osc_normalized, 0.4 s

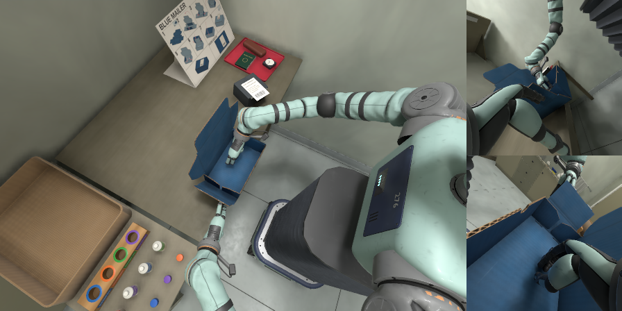R 480 -65 763, 0 1 -100, 15 99 1, 9, tips 12 31 102, 18 51 103, 4 54 103. L 411 180 826, 12 -38 -92, -26 88 -40, 81, tips 12 10 103, 17 -85 105, 3 -89 105. Base. Camera 354 274 1574, 16 -40 -91, -89 -46 5

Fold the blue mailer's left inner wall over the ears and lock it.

[0.000, 0.000, 0.000, 0.000, 0.000, 0.000, 0.48, -0.003, -0.009, 0.008, 0.000, 0.000, 0.000, 0.000, 0.000, 0.000, 0.211, -0.306, 0.138, 0.031, 0.007, -0.328, -1.00, 0.000, 0.000, 0.000, 0.000, 0.000, 0.000, 0.000, 0.000, 0.000, 0.000, 0.000, 0.000]
